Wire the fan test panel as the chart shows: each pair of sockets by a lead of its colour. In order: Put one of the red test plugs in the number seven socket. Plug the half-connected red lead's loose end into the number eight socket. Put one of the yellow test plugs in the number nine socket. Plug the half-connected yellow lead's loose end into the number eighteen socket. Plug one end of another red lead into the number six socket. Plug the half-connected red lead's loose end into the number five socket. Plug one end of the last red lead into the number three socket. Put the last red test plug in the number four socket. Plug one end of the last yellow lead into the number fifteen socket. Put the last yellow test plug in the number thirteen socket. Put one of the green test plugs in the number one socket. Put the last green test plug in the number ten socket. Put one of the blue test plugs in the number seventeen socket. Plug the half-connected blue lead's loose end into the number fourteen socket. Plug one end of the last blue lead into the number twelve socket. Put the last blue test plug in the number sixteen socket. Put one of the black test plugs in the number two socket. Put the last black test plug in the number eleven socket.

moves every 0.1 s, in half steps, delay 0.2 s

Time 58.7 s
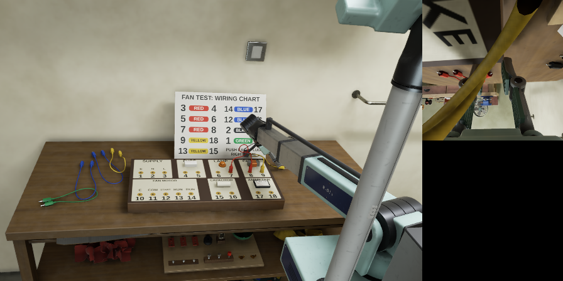C529 R593709593564577505493500600023e567663568

hold
R502502500
hold
R500500500500500500477
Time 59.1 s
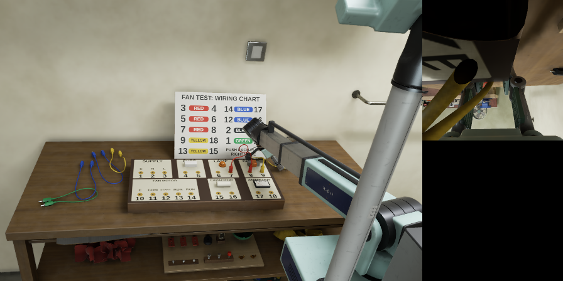C529 R596713593563578505492500600023e570666567

R500500500
hold
hold
hold
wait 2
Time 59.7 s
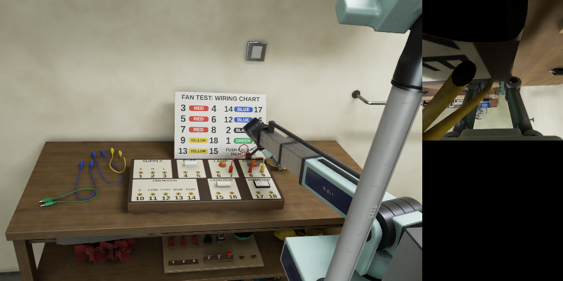C529 R596714593563578505492500600014e570666567

hold
R500500500500500500510
R500500500500500500509
hold
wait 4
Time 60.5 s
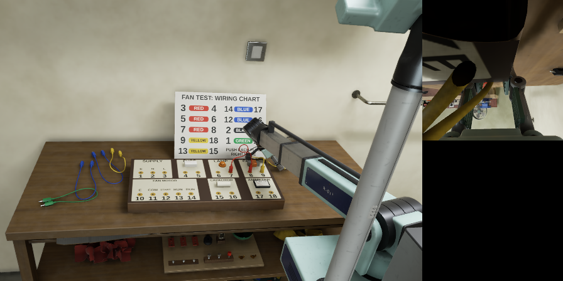C529 R596713593563578505492500600023e570666567

hold
R502500500500502500500
R504498500500506502500
R506498500500510504500
R508498501500512506500
R506498500
hold
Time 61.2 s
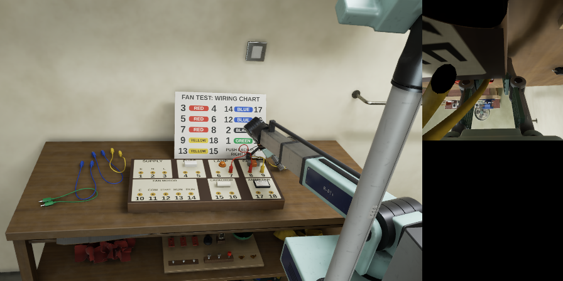C529 R597713593562579503495500600023e571665568

hold
R500500500500502500500
R500500500500502500477
hold
hold
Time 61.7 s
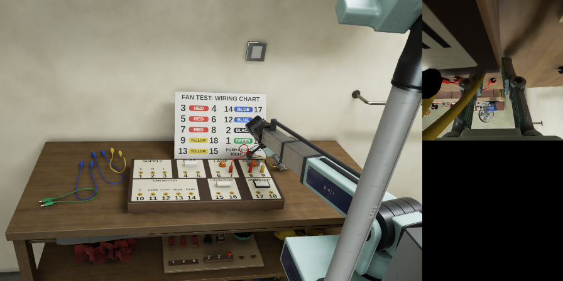C529 R598713593561580501498500600023e572665569

hold
hold
hold
hold
hold
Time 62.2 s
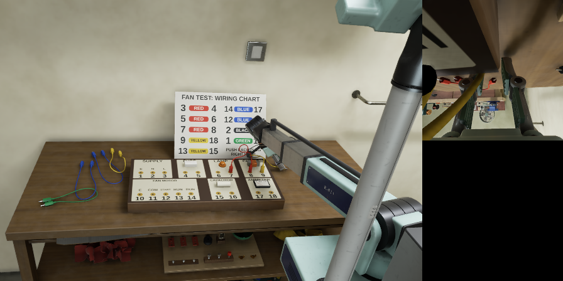C529 R598713593561580501499500600022e572665570

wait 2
R498486498
R496468496500500502500
R491434489499498508500
R487406481499496516500
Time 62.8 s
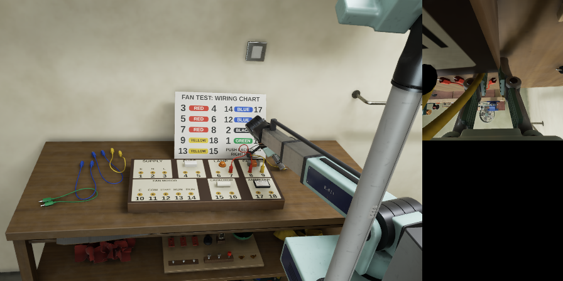C529 R598713593561580501499500600014e572664570

R484390467500494534500
R485390451498492552500
R485406431495488568500
R486424417495486576500
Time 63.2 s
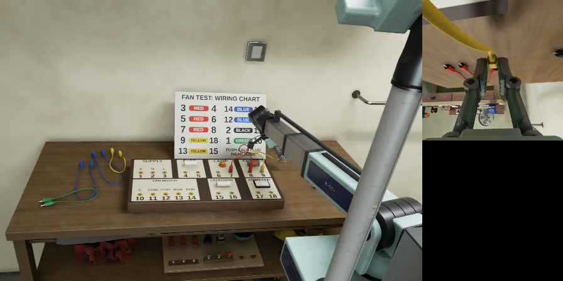C529 R596700590554584502497500600014e574651566

R484446405493486580500
R483462397493486580500
R483474393490486582500
R483482391488486581500
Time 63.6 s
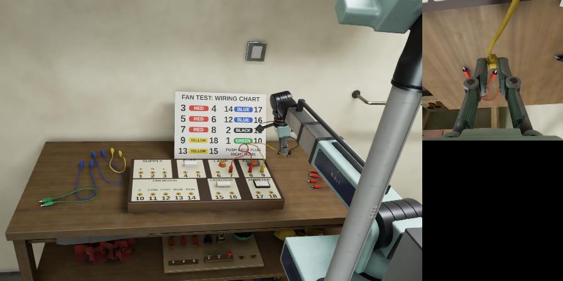C529 R593686578517599502490500599014e591632553

R484488389484486581500
R484494389483486579500
R478500384483488577500
R474508382485488569500
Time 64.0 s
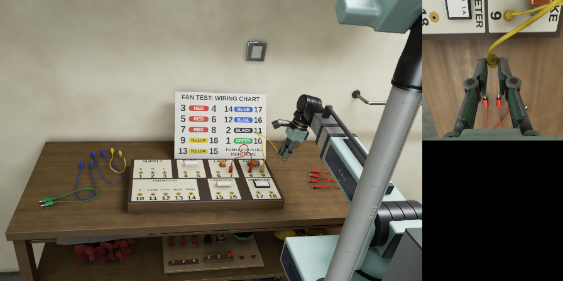C529 R590682560472596495482500598014e610631539

R465530391488492553500
R462550409492494536500
R466558442
R476552470497498508500
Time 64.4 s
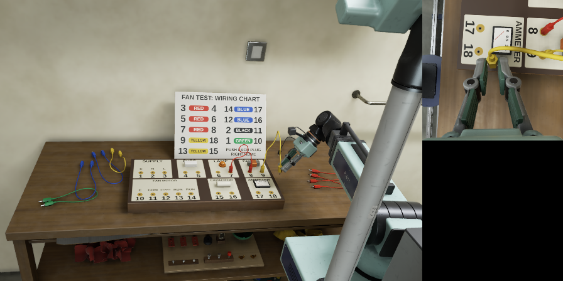C529 R586684541438577484475500597014e623641525

R487532489
hold
R498506500
hold
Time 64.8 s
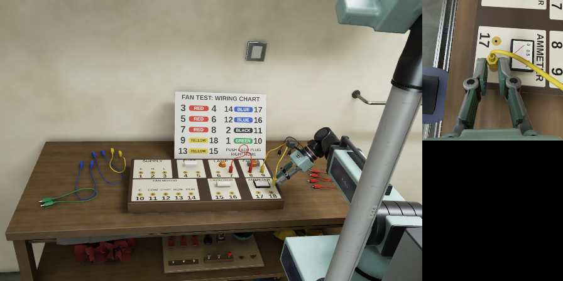C529 R582692534432571482474500597014e622651519

hold
hold
R500508500
R500518500500500502500
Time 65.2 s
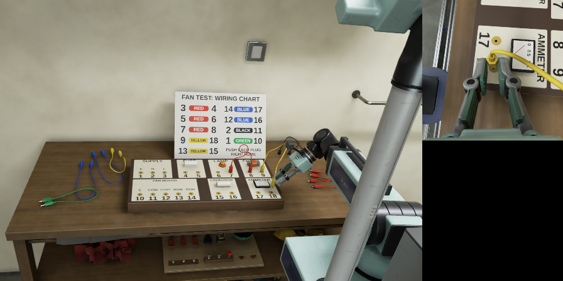C529 R581693534432571482474500597014e622651519

R500524502
R500524502
R500522502
R500520500
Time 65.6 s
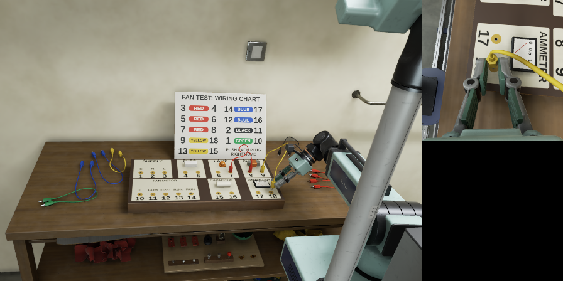C529 R581696534431570482474500597014e622653519

R500516500500500498500
R500512500
hold
hold
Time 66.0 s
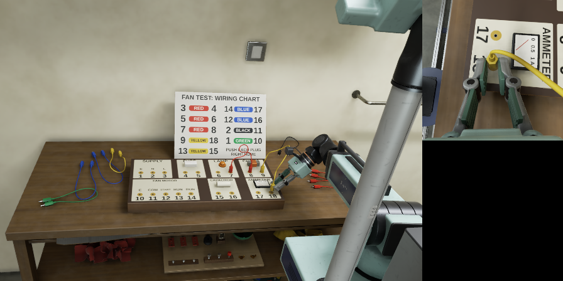C529 R581699534431570482474500597014e622656520

hold
R498514500500500498500
R498522500500500496500
R496530500
R496530500500500494500
